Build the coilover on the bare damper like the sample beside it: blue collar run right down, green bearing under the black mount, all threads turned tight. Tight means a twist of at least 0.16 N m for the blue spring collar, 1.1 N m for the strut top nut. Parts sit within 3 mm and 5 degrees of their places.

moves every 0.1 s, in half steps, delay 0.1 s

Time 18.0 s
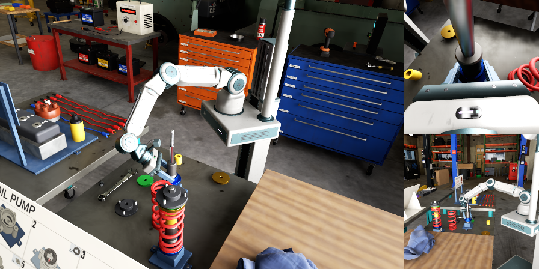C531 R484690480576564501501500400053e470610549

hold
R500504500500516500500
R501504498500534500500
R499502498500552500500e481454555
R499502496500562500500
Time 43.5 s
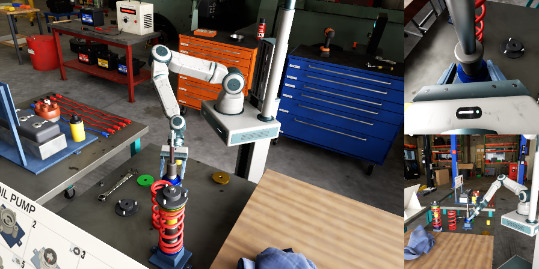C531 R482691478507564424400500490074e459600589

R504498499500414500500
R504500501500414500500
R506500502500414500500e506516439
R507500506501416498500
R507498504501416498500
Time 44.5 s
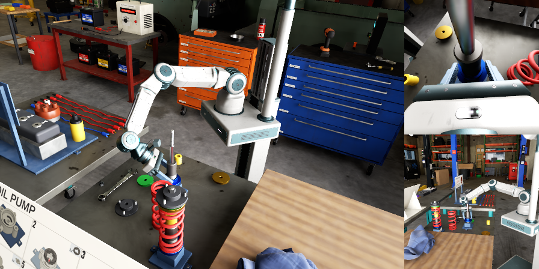C531 R483691480576565504506500400065e467616552

R503500503501442498500
R503500503501456498500
R501500502500476500500
hold
R499500502500498500500
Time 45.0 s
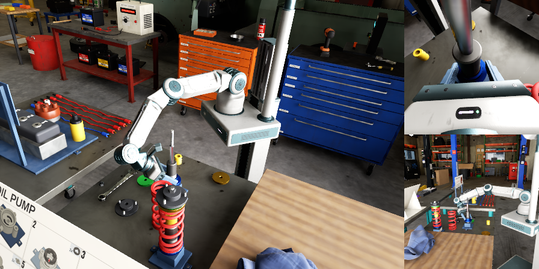C531 R483691480571565529538500407065e475623539

hold
hold
R500498500500514500486
R501498498500530500500
R501498498500548500500
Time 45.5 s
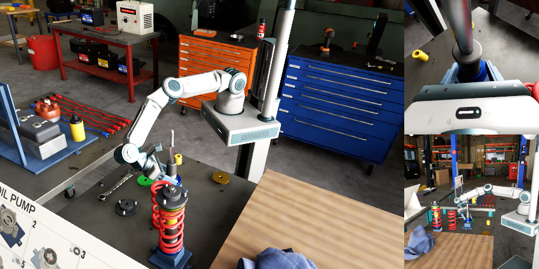C531 R483691480573565522529500404053e472621542

R502498494500560500500
R500498494500570500500
R498498493500576500500
R497496495500578500500
R497496495500578500500
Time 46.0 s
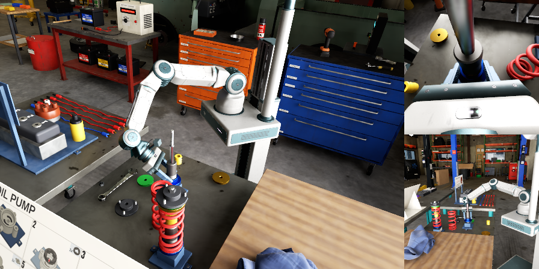C531 R483691479572565475467500406054e462608566

R497496495500576500500
R495496496500576500500
R494496498500578500500
R494496498500578500500
R496496501501576498500
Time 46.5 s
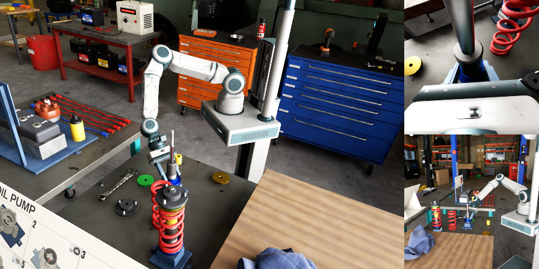C531 R483692478538564434414499450054e459599585

R496498501501576498500
R495498503502576499500
R497498503502576499500e492530500
R496498505501576498500
R496498507501576498500
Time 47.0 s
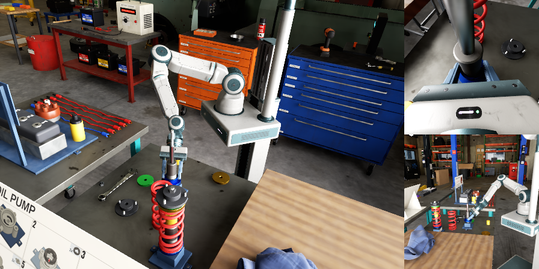C531 R481691477487564425401499517054e457605587

R496498507500578500500e503538430
R498500508500578500500e510540413
R497500510500578500500e519540403
R497500510500576500500e525540405
R499500510500572500500e529540411
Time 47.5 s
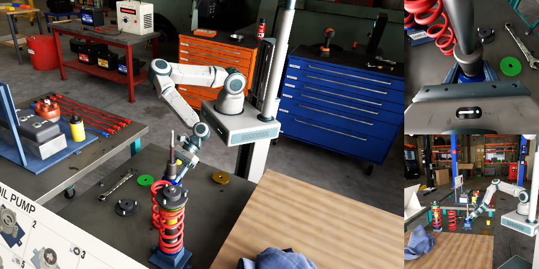C531 R480691478441564451435500576054e461615565

R499500510500566500500e533538418
R501500511500556500500
R503500509500538500520e525510453
R504500507500508500500e508490488
R502498501500480500500e489480522
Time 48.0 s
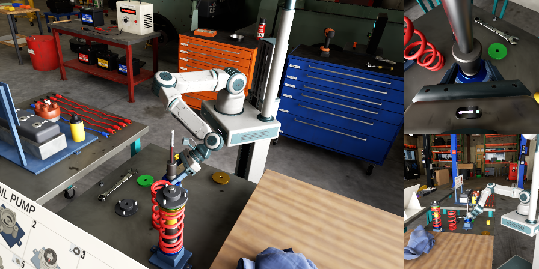C531 R480691479427564476469500595074e467619551

R499500498500456500500
R501498496500440500500
R504498495500428500500e467462588
R504500493499422498500
R504500495499420498500e475466605
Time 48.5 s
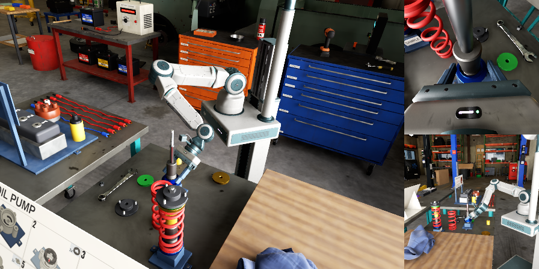C531 R480691478450564442424500566074e460610570

R505498497498420499500
R505498497500420500500e491466585
R505498497500420500500
R503498497498420499500
R502498499499420498500
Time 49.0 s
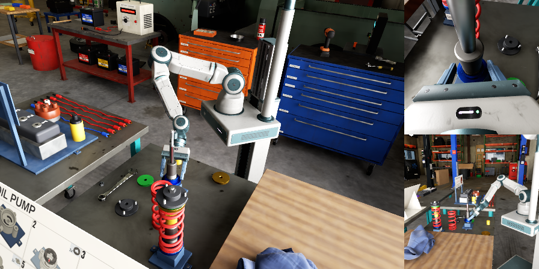C531 R482691478500564423400499500074e458601589

R504498499501420498500
R504498499500422500491
R506500502500426500500
R505500504501432498500
R505500504501444498500e503518457
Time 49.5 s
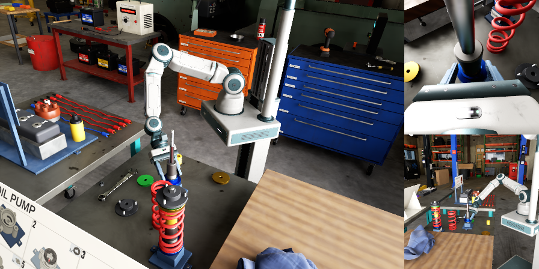C531 R483691478548565441423500437065e459600583

R504500501500460500500
R502498501500478500500
hold
hold
R502500501
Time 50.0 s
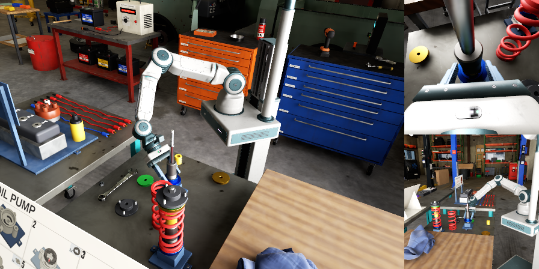C531 R483691479559565451436500423065e460602578

hold
hold
R499500498500512500483
R499500498500526500500
R498500499500542500500
R496500499500552500500
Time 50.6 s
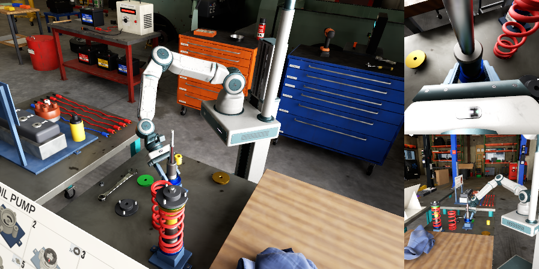C531 R483691478550565442424500435054e460600582

R496500499500562500500
R496500499500566500490
R494500500501568498500
R493500502501570498500
R494500505501574498500e491528508
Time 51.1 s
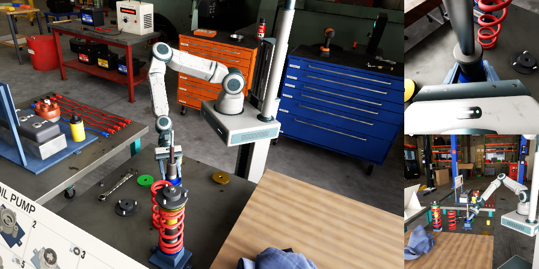C531 R482691477512564424401499484055e459600589

R494502505501568498500
R496502505501552498500
R498502506501544498500
R499502504502530499500
hold
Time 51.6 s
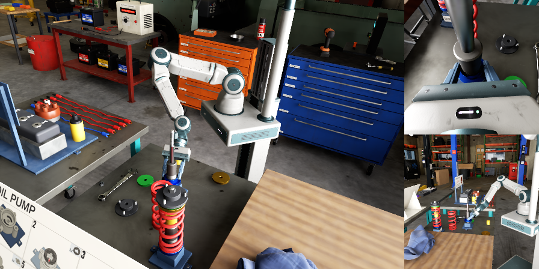C531 R481691478483564425402499522054e458604586

hold
R500500500501506498524
R499500502
R499496502
R500494506e498504508
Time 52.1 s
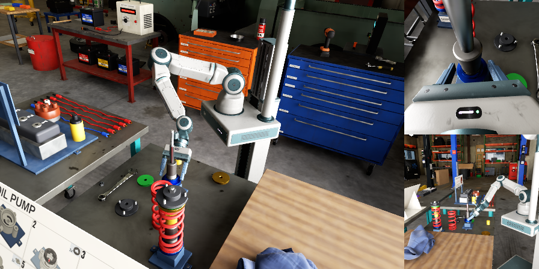C531 R481691478481565426403500525078e458604586

R504480522
R509464540
R513450548499502489500
R513446548499504477500
R511452541501506463500
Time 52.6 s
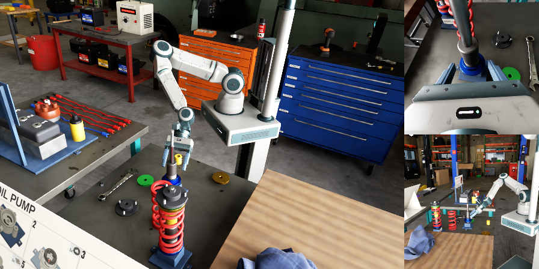C531 R483682488485566426404508527078e460595597

R509458532504508453500
R507464525505510447500
R507470525506512445500
R506476529508514446500
R503482532510514447500
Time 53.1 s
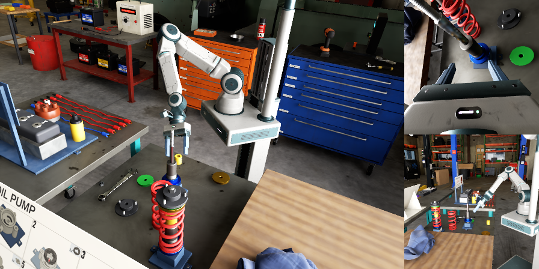C531 R486673496509570430420548537078e469576604

R505486531509514448500
R503488530507514448500e546442466
R504492528505514447500e533462468
R504492528505512447480e516482476
R506494527506512445500e499500489
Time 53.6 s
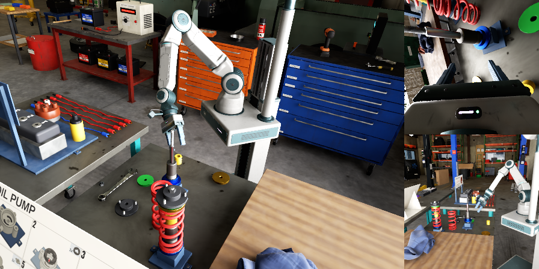C531 R487670504533565431456575549066e479563597

R504494528506510445500
R505496526504508447500
R505494525502508446500
R505496525502506446500
R503498524502506446500
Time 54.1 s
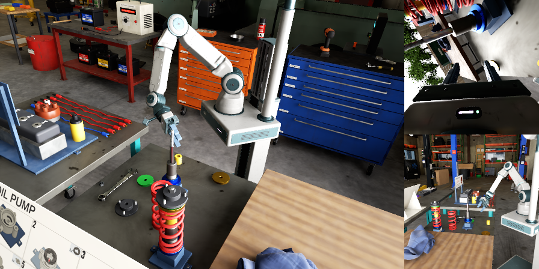C531 R488668511555545429501584554058e474570599

R501500523500504446500
R501500523500502446500
R501506525502498446500
R502512528505494447500
R503520530515486457500
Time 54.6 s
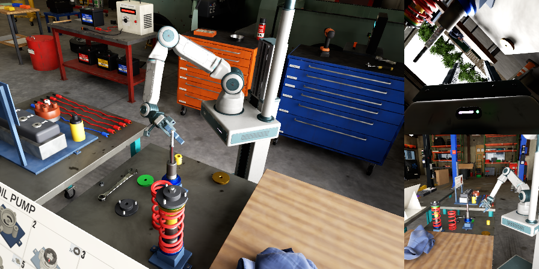C531 R488669517570515430540572556058e464585601

R503530532524478470500
R503536530532474491500
R504540528537470509500
R503538524537470522500
R502538521537472530500
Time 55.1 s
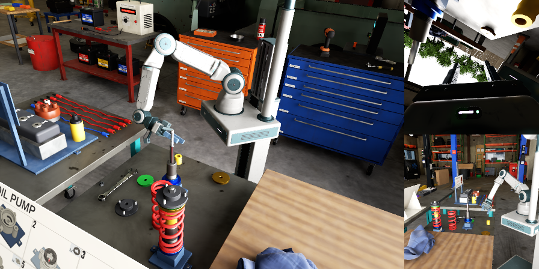C531 R489679525584528453529550582058e464586588

R498536520536474534500
R498536520535474536500
R497536518533474537500
R497536518530474538500
R495536517530476540500
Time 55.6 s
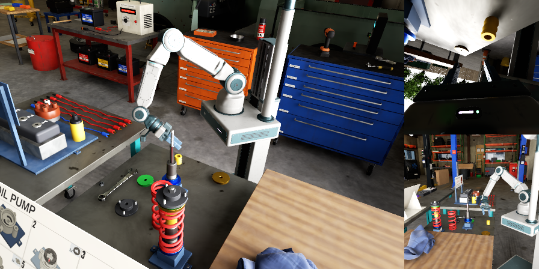C531 R488688530576564487496526597058e474575572

R492536519527476542500
R491532516525476541500
R492530514522478538500
R493518508514488523500
hold
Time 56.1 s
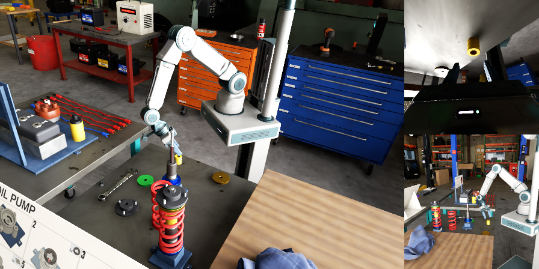C531 R486696534552585514474500596058e486570557

R499500502499500502500
hold
hold
hold
hold
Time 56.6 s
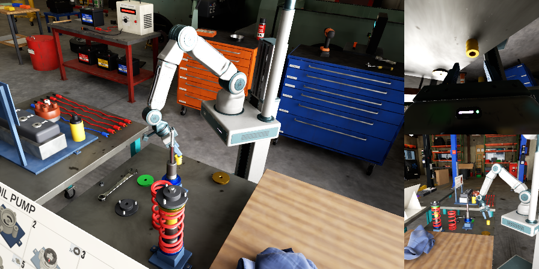C531 R486696534551585514474500596058e486569557

R501516502
R503532505
R505542506502500499500
R503542505
R503540503
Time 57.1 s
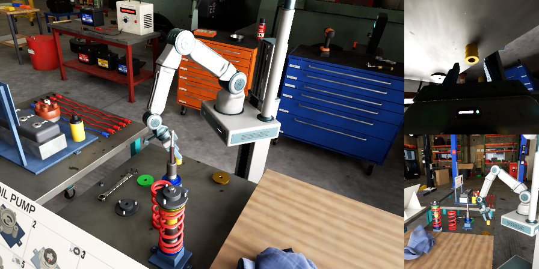C531 R487703535551585514473500596058e483575555

R503532503
R504520501
hold
hold
R500498500500500500473
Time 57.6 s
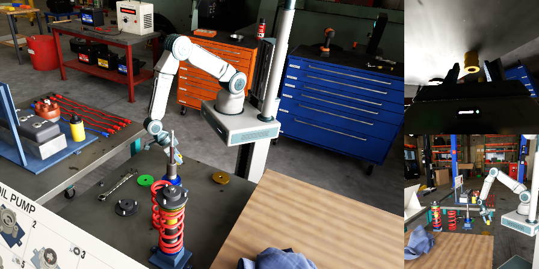C531 R487708535551585514473500596058e481578554

hold
R500500500
hold
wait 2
R499472496
R500442487500498500500
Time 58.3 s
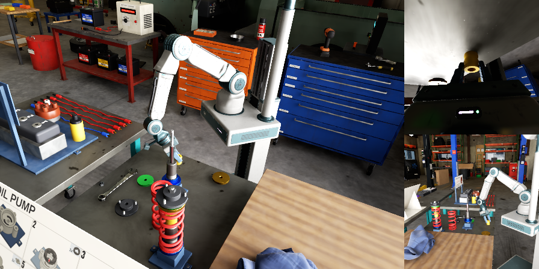C531 R487706535551585514474500596034e482577554

R499416475500496500500
R497404461500494500500
R495396455500492500500
R495396453500492500500
R498398451501492498500
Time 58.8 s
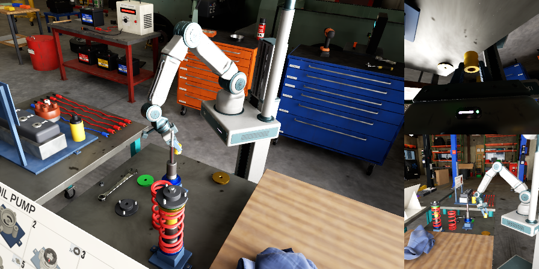C531 R486681525550585517468500595034e493563556

R496398451501492498500
R496398451498492499500
R495398453498492499500
R498398451500492500500
R497400449501492498500
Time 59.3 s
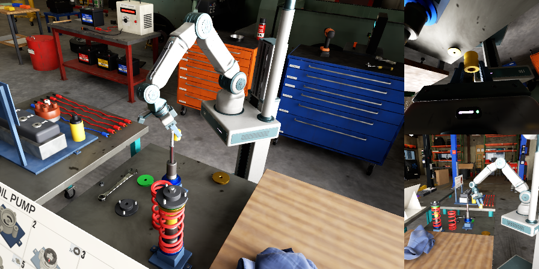C531 R485654512549585520462500592034e502556558

R495402446501492498500
R494404444500490500500
R494410438500490500500
R496418430500490500500
R494438423501490498500
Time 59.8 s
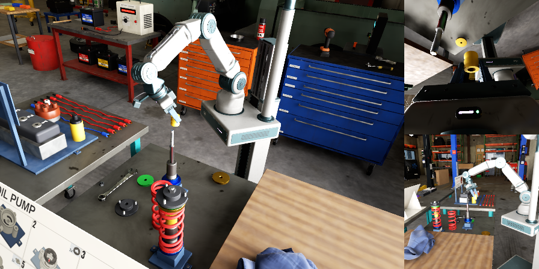C531 R484629497547585524454500589034e504557552

R493458419501492498500
R493488427501494498500
R495510442500496500500
R498516466
hold
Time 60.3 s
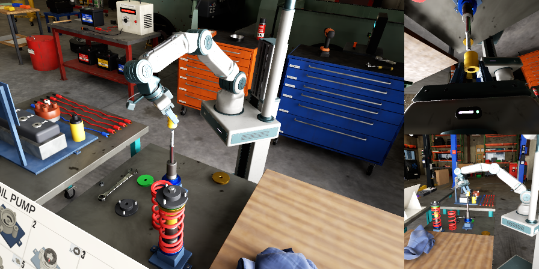C531 R483626480546585527450499586034e501570539

hold
hold
hold
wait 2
R501504502
R501510502
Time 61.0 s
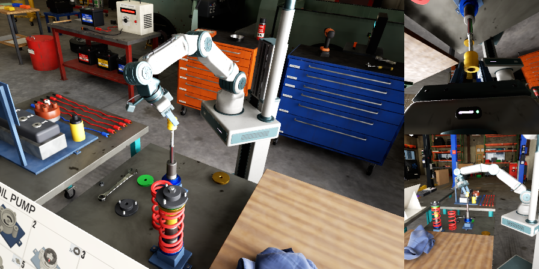C531 R483626480546585527450500586034e501570539

R499518502
R499526502
R499534502
R500538500
R500546500
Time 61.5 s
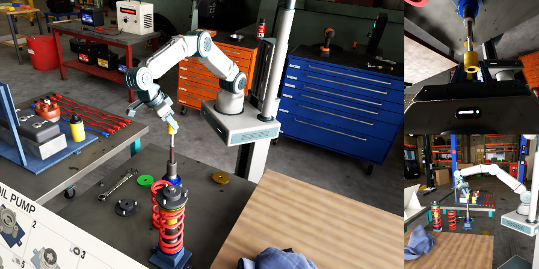C531 R483632481546585527450500586034e500571539

R500552500
R499554502
R500554500
R500556500
R502556501
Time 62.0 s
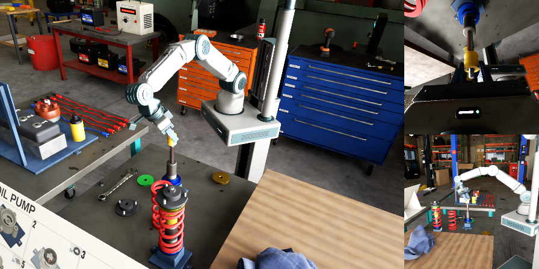C531 R483646481546585527450500586034e499575538

R502554501
R500554500
R500554500
R500552500
R499544502
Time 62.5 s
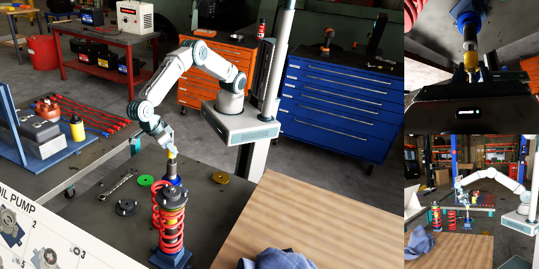C531 R483661481546585527450500586034e497580535

R499532502
R499516502
hold
hold
R500508500500500500524
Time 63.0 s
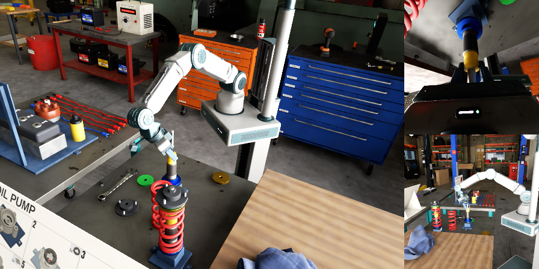C531 R483665481546585527449500586034e496581534

R500506500
R498502499
R497490497
R486474490
R477460479498500501500
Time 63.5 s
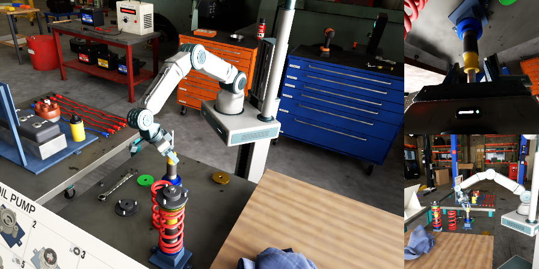C531 R482665480546585527450500586058e496582534

R472454462494498507500
R476462442490498514540
R485484418484496526540
R493506400476494537533
R499518387473492542500
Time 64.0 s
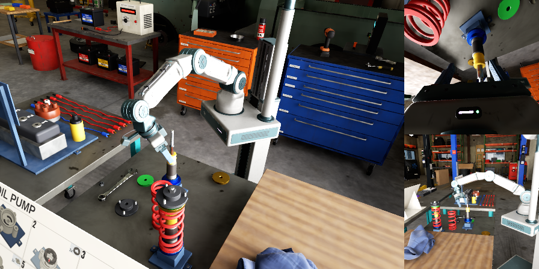C531 R476657465533592520448501585100e500586528

R499522385473492542500
R500522396476494539500
R500516416480496532500
R500508452486496519500
R499504483494498507500
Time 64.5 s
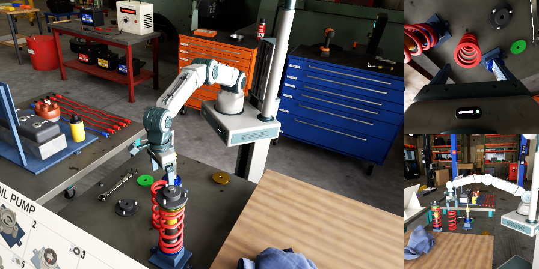C531 R476661440501600501442500582100e510592519

hold
R500500500
hold
hold
hold
R499516502
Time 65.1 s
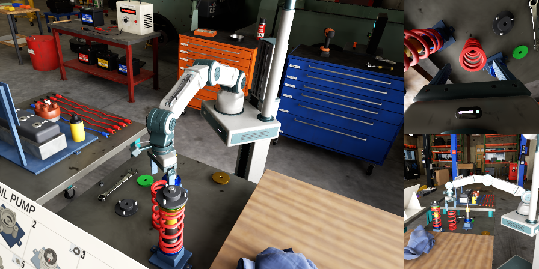C531 R476662439500600500442500582100e510592519

R501532504
R500542506
R499540504
R499538502
R499532502
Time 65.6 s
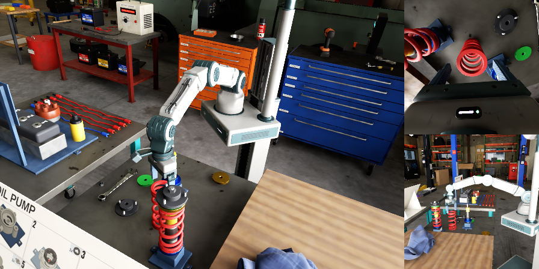C531 R476670440500600500442500582100e509594519

R499518502
R500506500
hold
R502500501500500500465
hold
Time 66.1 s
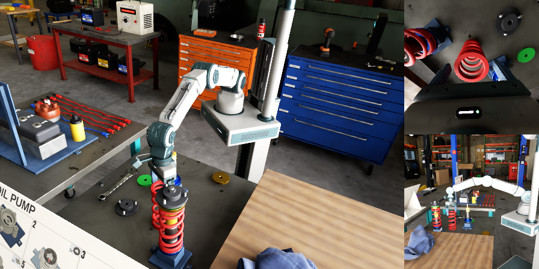C531 R476674440500600500442500582100e509594518

hold
hold
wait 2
R499470502
R500438506
R500402513499502502500
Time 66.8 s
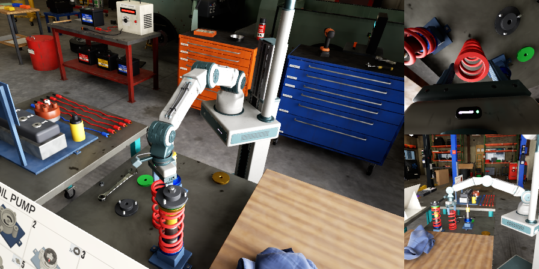C531 R476669440501600501442500582076e510592519

R504380522
R503374526498504499500
R503378526
R502382528
R502382528499502502500
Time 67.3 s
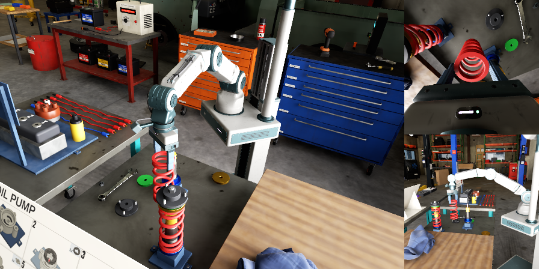C531 R477640447501600500444500583076e512577527

R502382528499504502500
R502382528
R504384528
R505384533498502499500
R504386537500504500500
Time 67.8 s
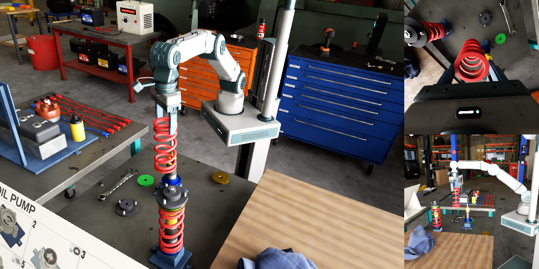C531 R478610454500600500446500584076e514568532

R505388539499504502500
R507394546499504502500
R509402555
R506432562498502499500
R508466565
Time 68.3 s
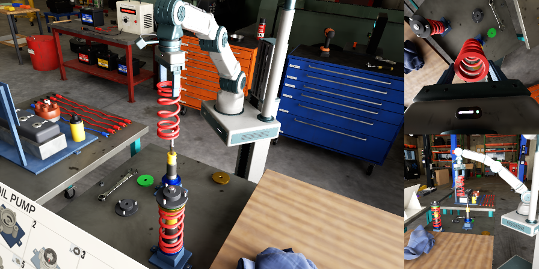C531 R480586467500600500449500586076e517560540

R509498566500502500500
R511522562
R506552543
R503572524
R502582509
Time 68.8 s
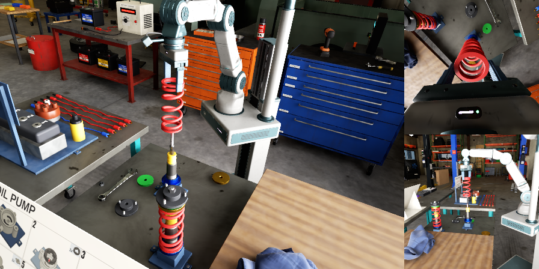C531 R481596480500600499449500586076e523546557

R501586504
R501584502
R501586502
R501586502
R501586502
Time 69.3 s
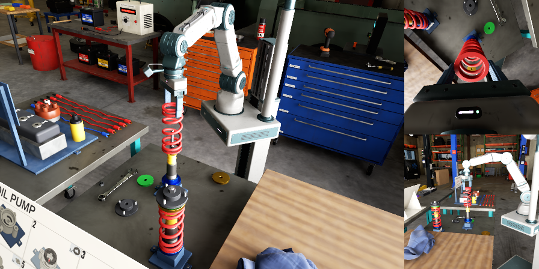C531 R481620480500600499449500586076e522546557

R501584502
R501584502
R501578502
R501568502
R502538501
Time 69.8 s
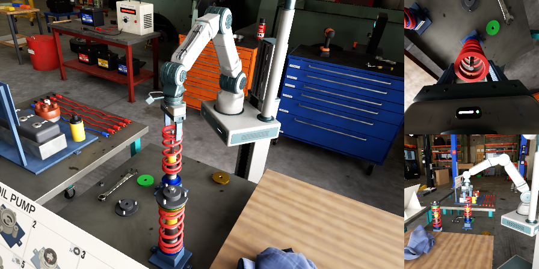C531 R481643480500600500449500586076e519550552

R501510502
R499492502500502500500
R499492502
hold
hold
